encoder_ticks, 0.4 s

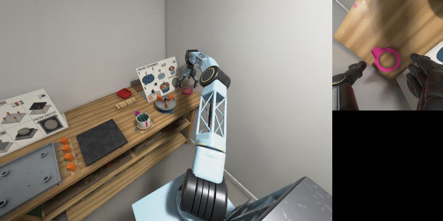R joints 47 67 42 42 143 -80 109, 828 -503 83, 0 2 -100, 63 78 2, 111, tips 0 -69 176, 30 66 178, 0 66 178, -30 66 178. Torso joints 452. Base. Camera 13 163 757, 63 -34 -70, -48 -88 0
2582,2809,2520,2531,3672,1139,3289,111,0,-69,176,30,66,178,0,66,178,-30,66,178,452,0,0,2048

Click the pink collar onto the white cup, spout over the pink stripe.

2584,2827,2516,2540,3662,1169,3286,112,0,-69,176,30,67,178,0,66,178,-30,66,178,452,0,0,2048
